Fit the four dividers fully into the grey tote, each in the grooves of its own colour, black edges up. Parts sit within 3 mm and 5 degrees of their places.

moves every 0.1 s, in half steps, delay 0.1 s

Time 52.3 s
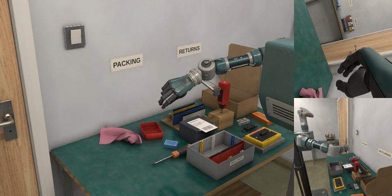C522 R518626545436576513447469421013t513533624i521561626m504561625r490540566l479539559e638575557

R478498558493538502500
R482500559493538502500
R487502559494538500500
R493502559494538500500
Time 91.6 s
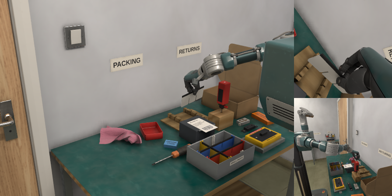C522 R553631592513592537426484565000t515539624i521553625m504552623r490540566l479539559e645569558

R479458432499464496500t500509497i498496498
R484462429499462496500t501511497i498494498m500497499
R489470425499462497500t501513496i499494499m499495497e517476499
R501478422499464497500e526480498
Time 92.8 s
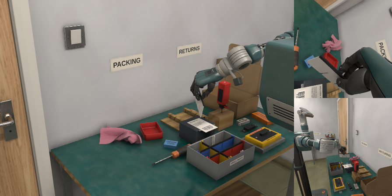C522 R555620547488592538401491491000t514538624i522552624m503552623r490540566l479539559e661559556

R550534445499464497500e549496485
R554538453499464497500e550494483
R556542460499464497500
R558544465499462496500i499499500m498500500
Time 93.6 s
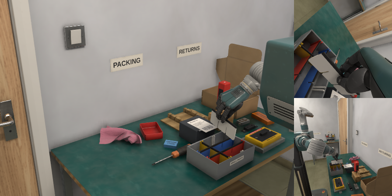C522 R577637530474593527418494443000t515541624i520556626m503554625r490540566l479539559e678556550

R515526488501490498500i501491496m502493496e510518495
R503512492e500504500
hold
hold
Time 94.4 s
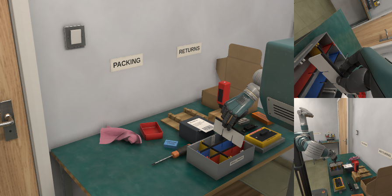C522 R581643528473593525424495436000t516541624i521554625m505553624r490540566l479539559e679559549

R495520496501492492500e482508509
R499516496500496494500e492510504
R499512496e498516499
R500508494500500500500e509514497
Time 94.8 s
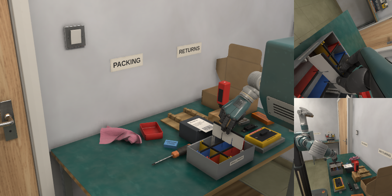C522 R580647528478595523427500431000t516540624i521554625m505553624r490540566l479539559e675561551

R502506494e508516494
R502506494
R500508494
R497510495
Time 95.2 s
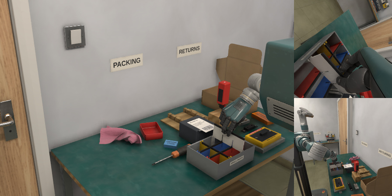C522 R581649527478595523427500431000t516540624i521554625m505553624r490540566l479539559e677564550

R499514497499500497500
R498516499497500497500
R498514499495500496500
R497508497
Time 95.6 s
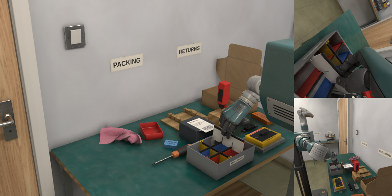C522 R580652528479595522427500431000t516540624i521554625m505553624r490540566l479539559e675565551

R499502497
hold
hold
hold
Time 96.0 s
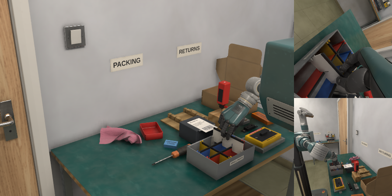C522 R580653528480596521427500431000t516540624i521554625m505553624r490540566l479539559e674565552

hold
R499508497
R499518497
R497530495
R497536495503500499500
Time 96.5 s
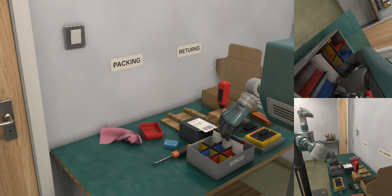C522 R580654528480596521427499431000t516540624i521554625m505553624r490540566l479539559e673566552

R499536496
R499530497
R499520497
R499512496
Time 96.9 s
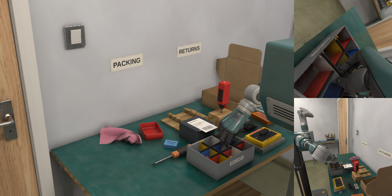C522 R580661528481596521427501431000t516540624i521554625m505553624r490540566l479539559e671570552

hold
R499502497
hold
hold
Rt499494500i500506500m500507500
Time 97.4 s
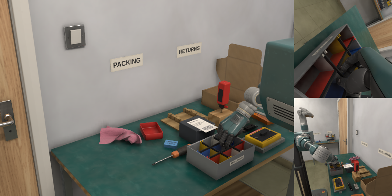C522 R580663528480596521427500431000t516540624i521554625m505553624r490540566l479539559e671571552

Rt499490499i499506500
Rt499491498i499506500m501506499
Rt499492499i500506500m500505500
Rt499499500i501502500m500502501
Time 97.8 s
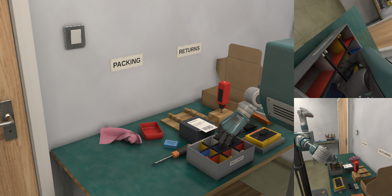C522 R580664528480596521427501431013t515532623i520560625m505559623r490540566l479539559e671571552

Rt499501501m499501502
Ri500499501
Rt500502501
Rm500500501
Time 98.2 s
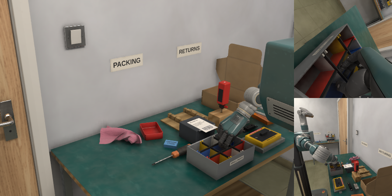C522 R580664528480596521427500431015t514532624i521562625m504561625r490540566l479539559e671571552

Ri500499500
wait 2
R499488496t501497500i503503500m502503500
R499472497t501496500
R497448501
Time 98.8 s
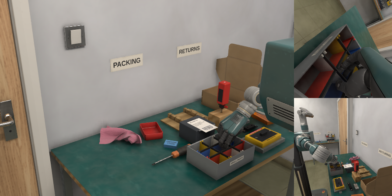C522 R580662528480596521427500431016t514532624i522562626m505563626r490540566l479539559e671571552

R495430509
R491418520
R487414532e514450496
R485414537
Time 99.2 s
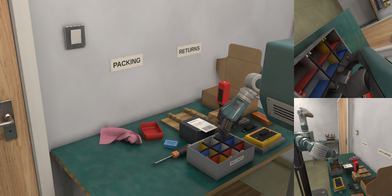C522 R579647531480596522427500431020t515529624i524564626m506564626r490540566l479539559e674564551

R485420537
R489440528
R492460518
R495482509
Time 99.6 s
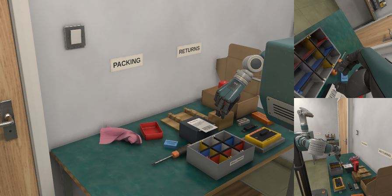C522 R577633538480596521427500431020t515529624i524564626m506564626r490540566l479539559e677556550

hold
hold
hold
hold
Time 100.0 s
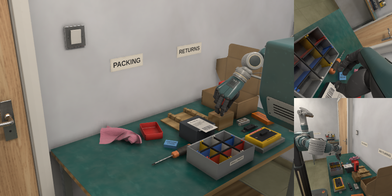C522 R576631540480596521427500431020t515529624i524564626m506564626r490540566l479539559e677556550

hold
R499500496
hold
hold
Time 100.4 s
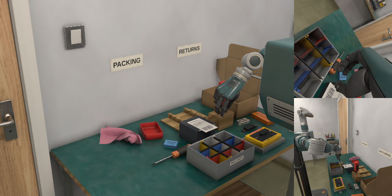C522 R576631540480596521427500431020t515529624i524564626m506564626r490540566l479539559e677556550

hold
hold
hold
hold
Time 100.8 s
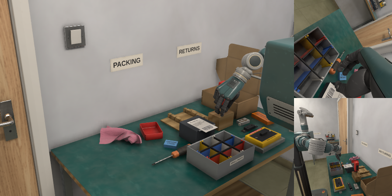C522 R576631539480596521427500431020t515529624i524564626m506564626r490540566l479539559e677556550

done
